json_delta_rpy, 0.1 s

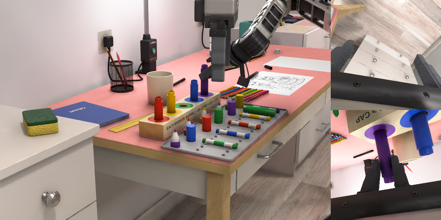R 469 -296 856, 66 -49 -57, 59 80 0, 22. L 376 322 1022, 0 0 -100, 0 100 0, 110. Base. Camera 306 1178 1212, 18 -94 -30, -98 -19 -1

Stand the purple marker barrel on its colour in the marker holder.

{"right": {"position": {"x": 0.2, "y": -0.2, "z": -11.5}, "grip": 0.14}}
